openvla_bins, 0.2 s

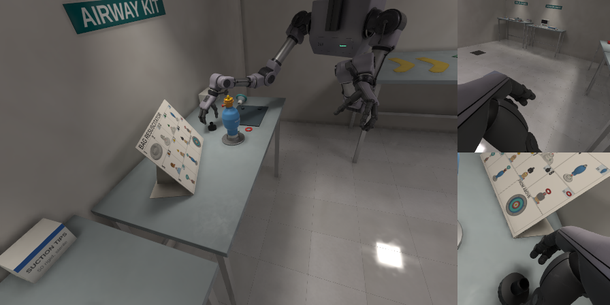R -109 -200 1260, 12 79 60, -77 46 -45, 74, tips 15 2 125, 25 91 125, 5 91 125, -11 40 67, -27 37 60. L 435 -122 759, -52 80 28, -39 -52 76, 96, tips 15 12 123, 26 -105 124, 5 -106 125, -16 -106 122, -40 -102 103. Base. Camera 654, -12 -79 -60

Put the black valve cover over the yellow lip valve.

131 142 140 126 128 128 197 128 128 128 128 128 128 128 128 128 128 128 128 128 128 128 128 128 128 128 128 128 255 128 128 128 128 128 128 128 128 128 128 128 128 128 128 128 128 128 128
